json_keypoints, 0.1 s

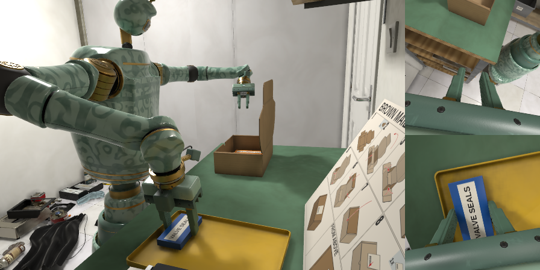R 366 -477 21, 6 21 -98, 97 -23 1, 53. L 482 384 159, -2 -67 -74, -100 2 1, 27. Base. Camera 521 -1002 349, -17 96 -23, 98 16 -6
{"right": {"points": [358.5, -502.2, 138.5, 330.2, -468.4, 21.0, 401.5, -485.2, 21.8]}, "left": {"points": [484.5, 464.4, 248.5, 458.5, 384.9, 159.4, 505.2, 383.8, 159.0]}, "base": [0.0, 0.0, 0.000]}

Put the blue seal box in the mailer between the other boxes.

{"right": {"points": [359.2, -496.6, 168.8, 335.5, -462.8, 51.5, 398.8, -479.4, 52.1]}, "left": {"points": [484.5, 464.6, 248.5, 458.6, 385.0, 159.4, 505.3, 383.9, 159.0]}, "base": [0.1, 0.0, 0.000]}
